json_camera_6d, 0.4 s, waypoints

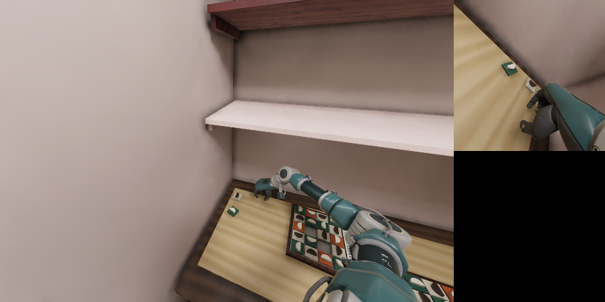R 183 248 806, 6 79 61, -92 -19 34, 16, tips 15 25 125, 15 69 126, 6 43 74, -10 40 66, -21 39 60. Base. Camera 692, 0 -87 -49
{"arm": {"position": [0.183, 0.248, 0.806], "rotation": [-0.379, 0.587, -0.715, -0.923, -0.188, 0.335], "gripper": 0.016, "thumb": [0.015, 0.025, 0.125], "index": [0.015, 0.069, 0.126], "middle": [0.006, 0.043, 0.074], "ring": [-0.010, 0.040, 0.066], "little": [-0.021, 0.039, 0.060]}, "base": [0.000, 0.000, 0.000]}

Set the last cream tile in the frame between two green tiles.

{"arm": {"position": [0.079, 0.227, 0.856], "rotation": [-0.348, 0.644, -0.681, -0.935, -0.181, 0.306], "gripper": 0.016, "thumb": [0.015, 0.025, 0.125], "index": [0.015, 0.069, 0.126], "middle": [0.007, 0.044, 0.074], "ring": [-0.010, 0.040, 0.066], "little": [-0.021, 0.039, 0.060]}, "base": [0.000, 0.000, 0.000]}
